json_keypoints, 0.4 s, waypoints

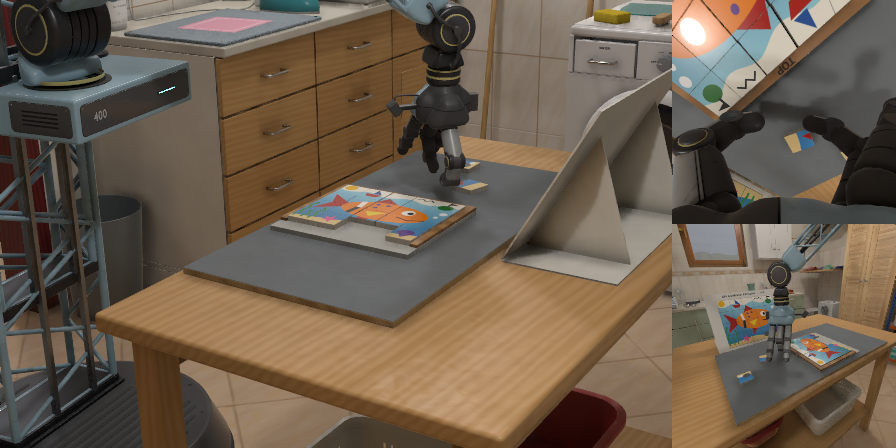R 713 213 58, -5 4 -100, -66 75 6, 47, tips 0 -36 158, 30 125 157, 0 34 160, -30 123 159. Camera 1407 -1544 667, -43 83 -35, 89 45 -3
{"arm": {"points": [719.2, 208.4, 177.6, 735.3, 188.2, 55.8, 691.3, 238.6, 60.0], "thumb": [0.0, -36.4, 158.3], "index": [30.3, 124.9, 156.8], "middle": [0.0, 34.0, 160.4], "ring": [-30.3, 122.5, 159.0]}}

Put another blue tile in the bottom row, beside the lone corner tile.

{"arm": {"points": [704.5, 324.9, 177.6, 729.4, 312.5, 56.1, 668.3, 340.8, 59.4], "thumb": [0.0, -36.7, 158.3], "index": [30.3, 125.0, 157.2], "middle": [0.0, 34.1, 160.3], "ring": [-30.3, 125.3, 156.2]}}
